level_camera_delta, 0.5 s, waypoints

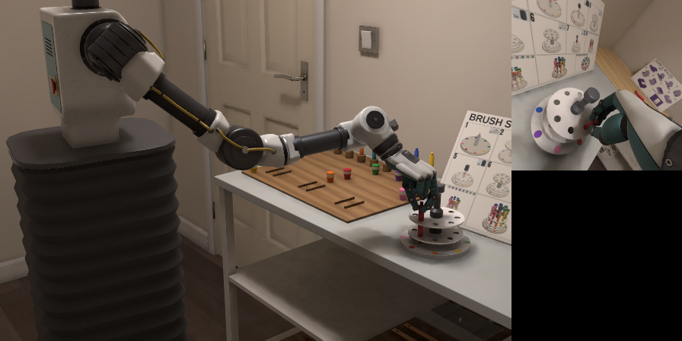R 365 577 1420, 9 99 -5, 86 -10 -49, 5, tips 14 36 125, 24 57 125, 6 55 126, -10 42 57, -22 42 51. Base. Camera 691, -1 32 95, 100 3 0

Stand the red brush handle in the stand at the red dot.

R499494500499501499517t500493500i500507500m500509500r500499504l501499503 B500500500
